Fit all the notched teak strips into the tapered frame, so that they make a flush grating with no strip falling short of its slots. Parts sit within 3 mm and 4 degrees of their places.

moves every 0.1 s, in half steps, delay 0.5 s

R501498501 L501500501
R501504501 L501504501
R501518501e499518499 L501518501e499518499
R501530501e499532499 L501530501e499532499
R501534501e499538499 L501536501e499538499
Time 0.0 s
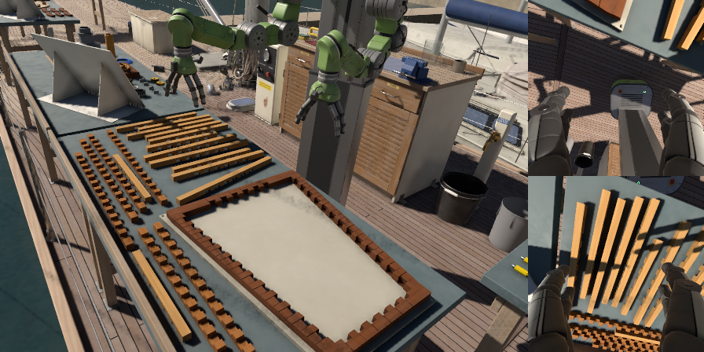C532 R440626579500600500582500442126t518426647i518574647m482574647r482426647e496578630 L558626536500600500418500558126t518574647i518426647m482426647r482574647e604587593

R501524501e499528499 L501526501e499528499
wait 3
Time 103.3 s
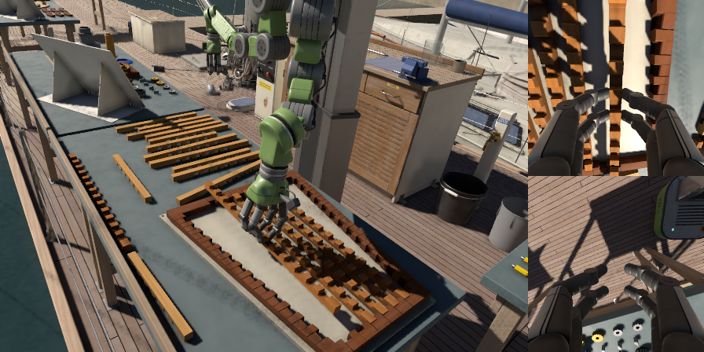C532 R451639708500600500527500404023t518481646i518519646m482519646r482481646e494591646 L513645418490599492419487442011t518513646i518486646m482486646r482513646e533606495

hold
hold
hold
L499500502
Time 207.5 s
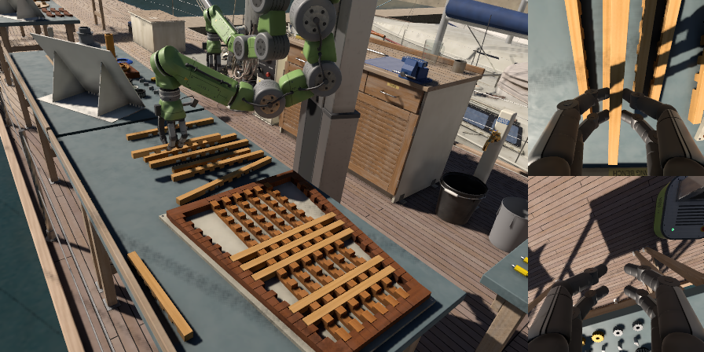C532 R451639708500600500527500404023t518481646i518519646m482519646r482481646e493594646 L442641513501600497559497419011t518513645i518486646m482485646r482513646e514601522

L555500395496500499500
L560500399
L567500405497498497500
L572500408
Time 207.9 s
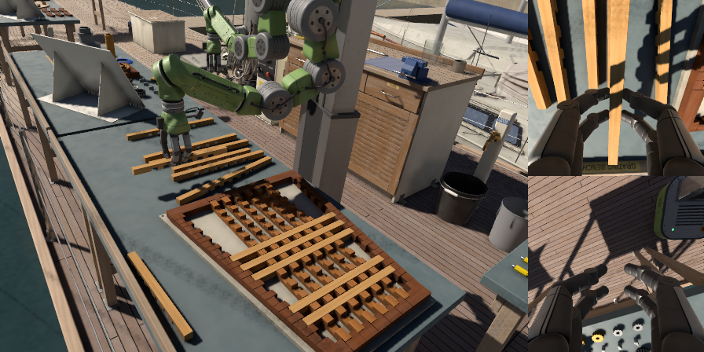C532 R451639708500600500527500404023t518481646i518519646m482519646r482481646e493594646 L449641490502600496559495420011t518513645i518486646m482486646r482513646e517601517

L577500412496500499500
L580502415496500499500
L586502418
L587502421497500497500
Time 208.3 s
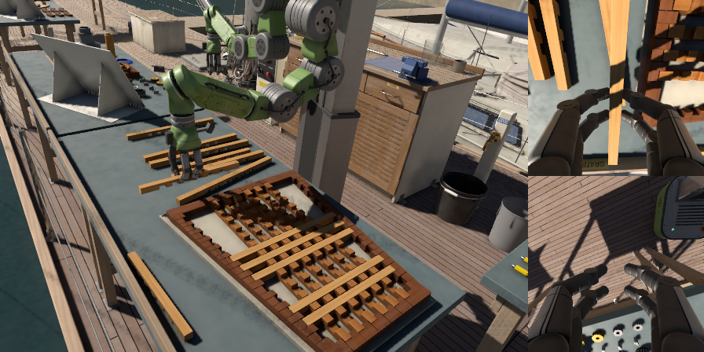C532 R451639708500600500527500404023t518481646i518519646m482519646r482481646e493594646 L461641468503600495559494420011t518513645i518486646m482486646r482513646e520600513

L590502426
L592502431497500497500
L596504432
L596504434496500499500t500475487i500537476r500464478
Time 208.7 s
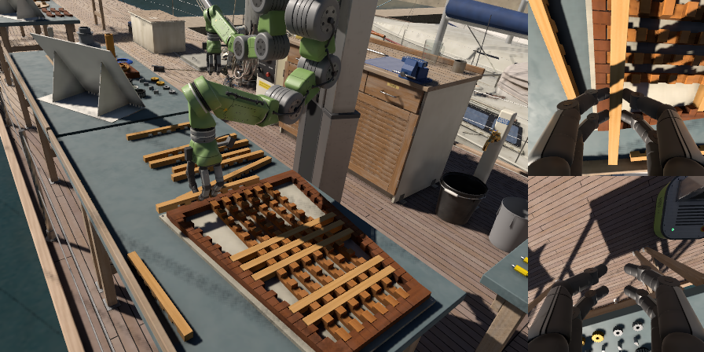C532 R451639708500600500527500404023t518481646i518519646m482519646r482481646e493594646 L477642450504600493560492420011t518513645i518486646m482486646r482513646e524600509

L596504434496498499500
L595506436
L596506434497500497500
L596506434497500497500
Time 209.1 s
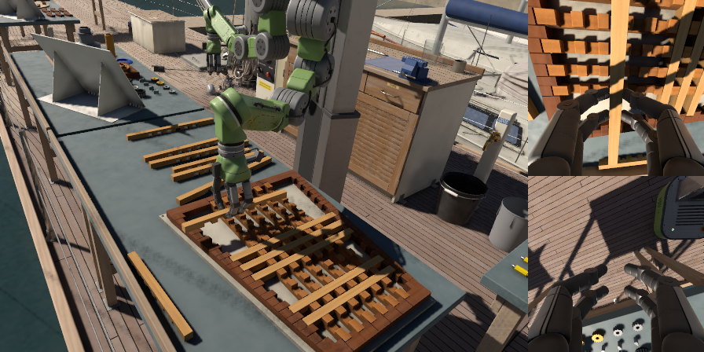C532 R451639708500600500527500404023t518481646i518519646m482519646r482481646e493594646 L495642435505600492559491420011t518513645i518486646m482486646r482513646e528600505

L596508434
L591508436
L575506447496500499500
L557502460
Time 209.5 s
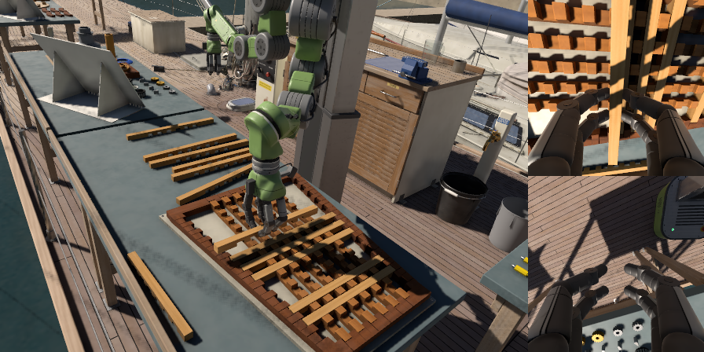C532 R451639708500600500527500404023t518481646i518519646m482519646r482481646e493594646 L515644421505599491560490421011t518514645i518486646m482486645r482513646e531600500

L531500480
hold
hold
hold
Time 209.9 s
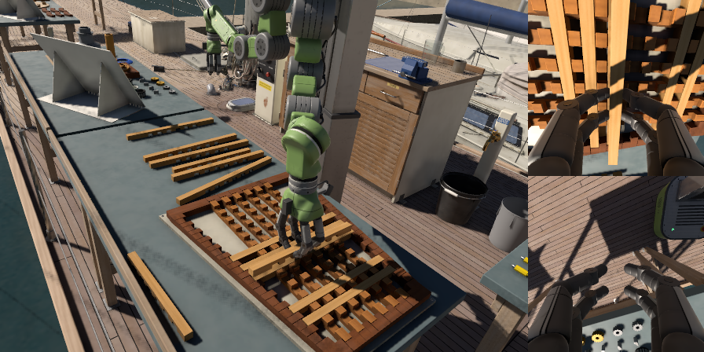C532 R451639708500600500527500404023t518481646i518519646m482519646r482481646e493594646 L532645409506599490560489421011t518514645i518486646m482486645r482513646e536599490

hold
hold
hold
L499500502
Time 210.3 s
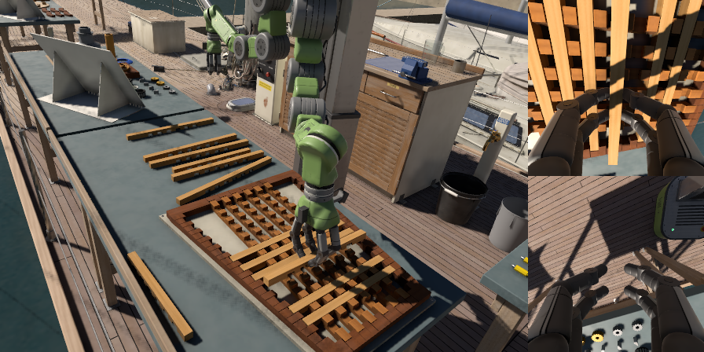C532 R452639708500600500527500404023t518481646i518519646m482519646r482481646e493594646 L540646403506599489560487421011t518514645i518486646m482486645r482513646e538598486

hold
hold
hold
L502502501
L502506501
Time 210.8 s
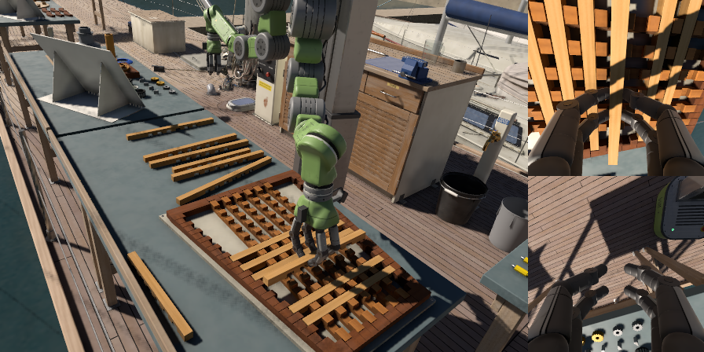C532 R451639708500600500527500404023t518481646i518519646m482519646r482481646e493594646 L540646403506599488560487421011t518514645i518486646m482486645r482513646e538598486

L502510501
L499512502
L501510502
L505506504
L509504505501500498500
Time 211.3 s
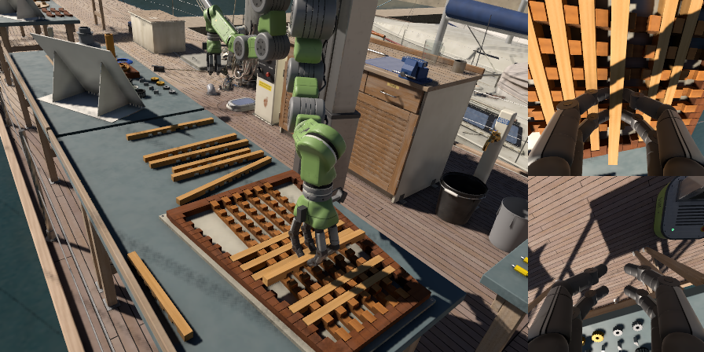C532 R451639708500600500527500404023t518481646i518519646m482519646r482481646e493594646 L540646404506599488560487421011t518514645i518486646m482486645r482513646e538598486

L507504504501500496500
L503504503501500496500
L501504504502500499500
L500504506504500501500
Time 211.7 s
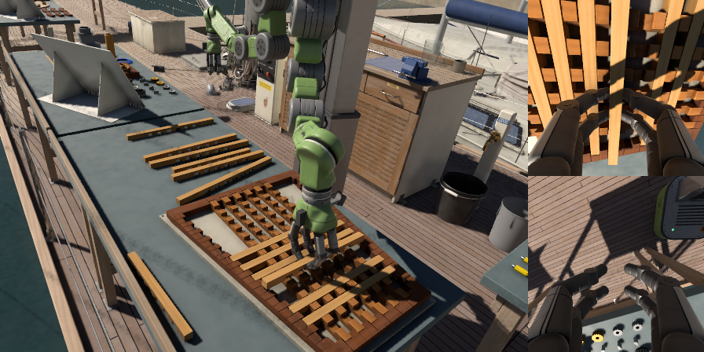C532 R451639708500600500527500404023t518481646i518519646m482519646r482481646e493594646 L540648404506599488560487421011t518514645i518486646m482486645r482513646e538599487

L501506502509500507500
L502510501514500510500
L503512497514500510500
L505512497512500510500
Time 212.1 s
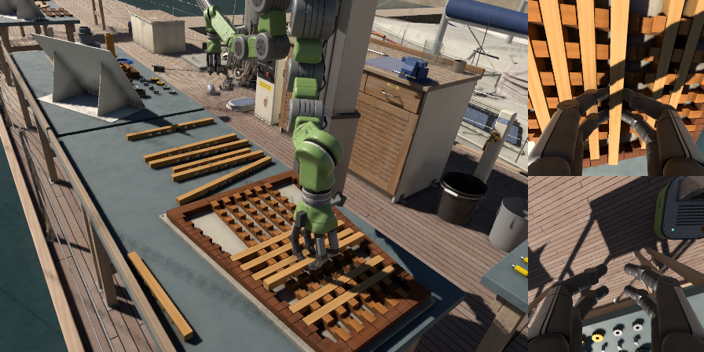C532 R451639708500600500527500404023t518481646i518519646m482519646r482481646e493594646 L540649404508599489560486421011t518513645i518486646m482486645r482513646e538600487

L504506499509500507500
hold
hold
L502500501t501477489i500534480m500533481r500467481
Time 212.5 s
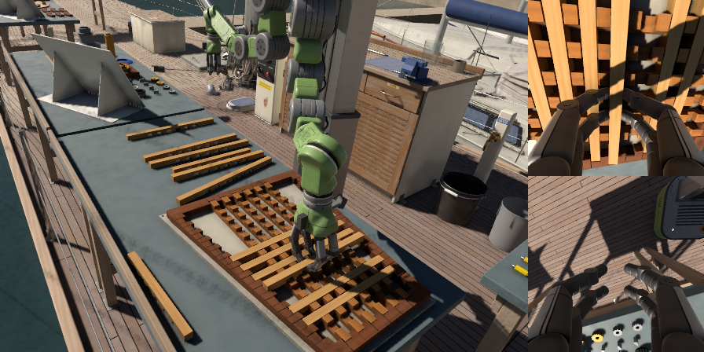C532 R451639708500600500527500404023t518481646i518519646m482519646r482481646e493594646 L540651404505600494560493420011t518514645i518487646m482486645r482513646e538598484

Lt500489496i500517493m500516493r500484493
Lt499500500i500500501m500500501r500499500
L504498499t500501500i500499500m500499500r500501500
L504496499t500501500i500499500m500499500r500501500
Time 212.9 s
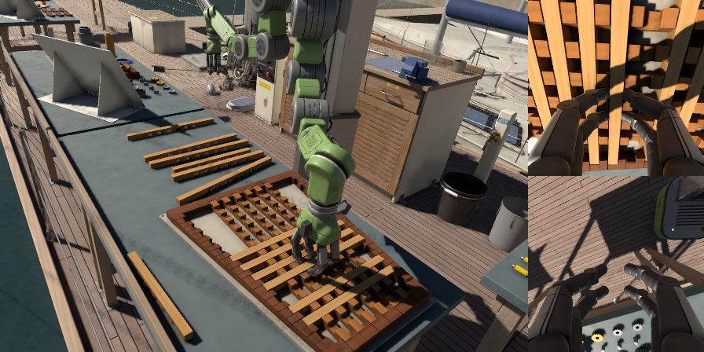C532 R451639708500600500527500404023t518481646i518519646m482519646r482481646e493594646 L540652404501600501560500420011t518514645i518486646m482486645r482513646e539596480

L502492501t500502499i500499499m500499499r500501499
L497472503i500499499m500499499r500501499
L485456510
L455462533i500499500m500499500r500503500
L425478553t500501501i500498501m500499501
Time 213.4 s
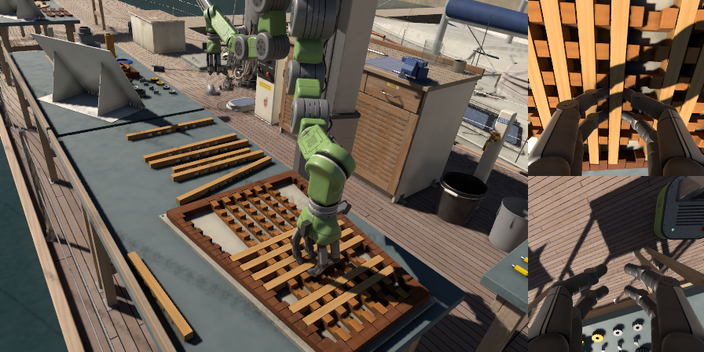C532 R451639708500600500527500404023t518481646i518519646m482519646r482481646e493594646 L540652404500600501560500420015t518515646i518485647m482484646r482515647e539596480

L411488564m500499501r500503501
L409490566t501501501m500499501
L407492563i500499500
L407492563t500501500i500499500m500499500
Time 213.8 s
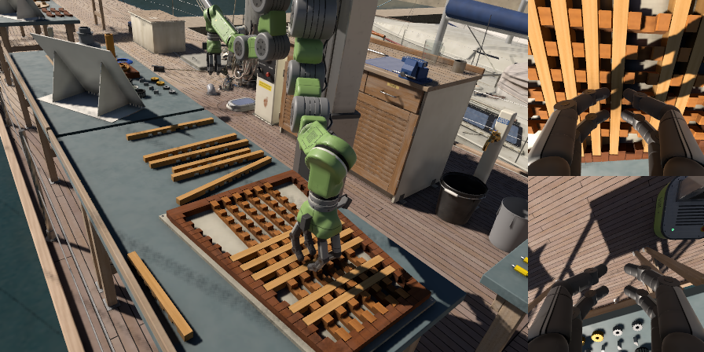C532 R451639708500600500527500404023t518481646i518519646m482519646r482481646e493594646 L540648404500600501560500420018t518517645i518483646m482483646r482516646e539595481

L409494564t500501500
L409496564
L409496564
L409496566
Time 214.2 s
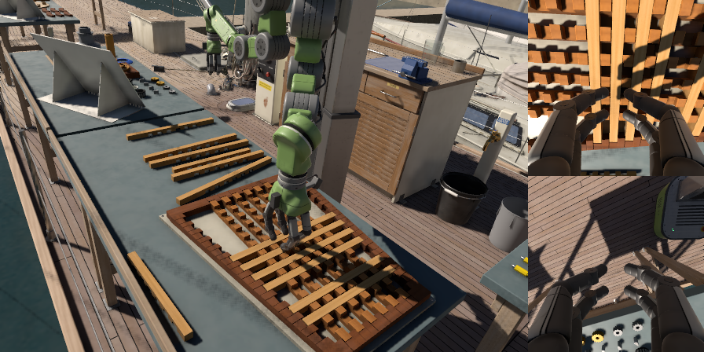C532 R451639708500600500527500404023t518481646i518519646m482519646r482481646e493594646 L522644417501600500560499420021t518518646i518482647m482481646r482519646e534597491

L411496566
L414496567
L415496572501502502500
L419498575
